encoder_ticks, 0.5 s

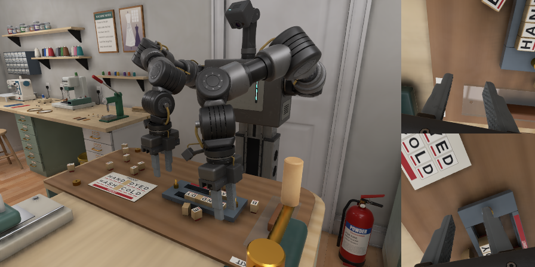R joints 109 -3 -118 69 -69 27 80, 593 -37 96, 0 0 -100, -99 12 0, 36. L joints 109 7 -133 63 -67 28 -132, 659 215 86, 4 14 -99, -99 13 -2, 40. Torso joints 721. Base. Camera 1103 445 433, -79 -53 -30, -55 84 -2
3283,2017,708,2837,1259,2358,2954,36,3291,2124,540,2767,1282,2368,545,40,721,0,0,2048

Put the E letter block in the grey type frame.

3296,2160,716,2972,1256,2306,2930,36,3279,2089,568,2777,1319,2395,498,36,721,0,0,2048
